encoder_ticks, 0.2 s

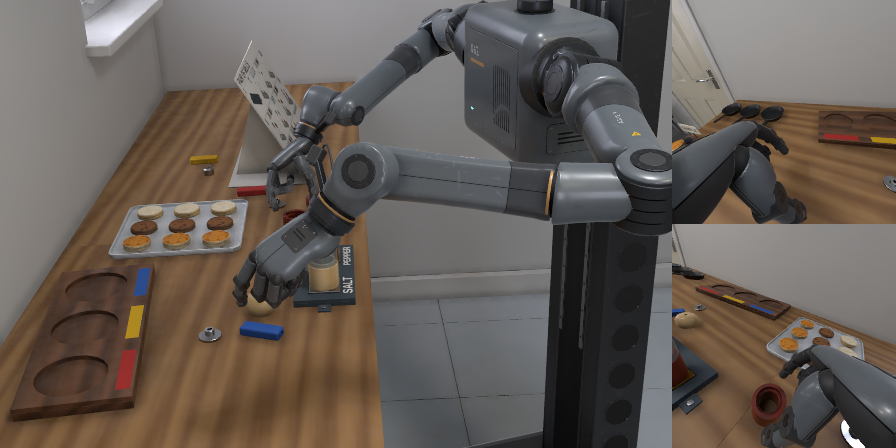R joints -26 79 -5 131 56 -34 50, 442 -298 908, -3 42 -91, 100 -3 -5, 45, tips 17 5 124, 27 88 125, 6 44 75, -13 40 66. L joints 15 78 -16 116 59 -57 73, 599 337 1045, 14 -40 -91, -91 -41 5, 44, tips 17 -5 124, 27 -87 125, 6 -43 75, -13 -40 66. Torso joints 694. Base. Camera 751 1387 1610, -21 -89 -41, -97 25 -6
1749,2946,1996,3540,2682,1665,2621,45,17,5,124,27,88,125,6,44,75,-13,40,66,2217,2940,1865,3373,2716,1398,2875,44,17,-5,124,27,-87,125,6,-43,75,-13,-40,66,694,0,0,2048

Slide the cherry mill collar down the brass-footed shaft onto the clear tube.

1785,2909,1941,3529,2629,1655,2635,45,17,4,124,27,88,125,6,44,74,-13,40,66,2217,2940,1865,3373,2716,1398,2875,44,16,-5,124,27,-87,125,6,-43,75,-13,-40,67,694,0,0,2048
